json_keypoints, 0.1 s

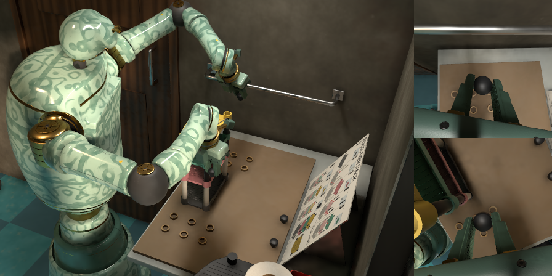R 467 -74 233, 11 17 -98, 86 -52 1, 25. L 529 300 285, 30 45 -84, 85 -53 1, 25. Base. Camera 552 -1130 1114, -8 81 -59, 99 11 2
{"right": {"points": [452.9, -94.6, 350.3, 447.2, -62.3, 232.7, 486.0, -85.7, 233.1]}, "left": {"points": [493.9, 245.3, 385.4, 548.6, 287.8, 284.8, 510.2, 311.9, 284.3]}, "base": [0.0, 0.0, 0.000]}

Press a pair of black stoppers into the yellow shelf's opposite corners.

{"right": {"points": [450.9, -88.5, 389.4, 455.8, -62.9, 271.8, 472.9, -73.2, 272.0]}, "left": {"points": [458.5, 216.9, 409.2, 508.2, 258.8, 307.8, 493.0, 271.8, 307.7]}}
